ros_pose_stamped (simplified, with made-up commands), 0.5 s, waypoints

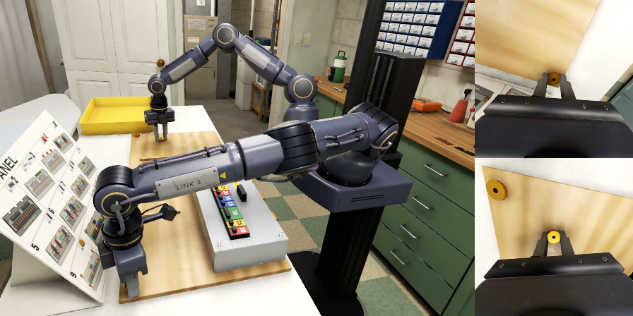R 581 -366 28, -1 0 -100, -96 -27 1, 23. L 671 363 27, 0 0 -100, -27 96 0, 24. Base. Camera 605 809 532, -26 -85 -45, -96 27 6
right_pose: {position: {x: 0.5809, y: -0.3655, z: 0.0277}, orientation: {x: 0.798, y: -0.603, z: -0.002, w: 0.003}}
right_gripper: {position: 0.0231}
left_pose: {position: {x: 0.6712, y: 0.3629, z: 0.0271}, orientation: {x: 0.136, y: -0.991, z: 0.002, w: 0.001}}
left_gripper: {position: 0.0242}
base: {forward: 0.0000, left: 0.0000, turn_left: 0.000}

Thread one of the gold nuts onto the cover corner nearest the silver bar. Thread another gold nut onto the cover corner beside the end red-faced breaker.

right_pose: {position: {x: 0.5809, y: -0.3655, z: 0.0437}, orientation: {x: 0.798, y: -0.603, z: -0.002, w: 0.003}}
right_gripper: {position: 0.0001}
left_pose: {position: {x: 0.6712, y: 0.3629, z: 0.0431}, orientation: {x: 0.135, y: -0.991, z: 0.002, w: 0.000}}
left_gripper: {position: 0.0000}
base: {forward: 0.0000, left: 0.0000, turn_left: -0.001}
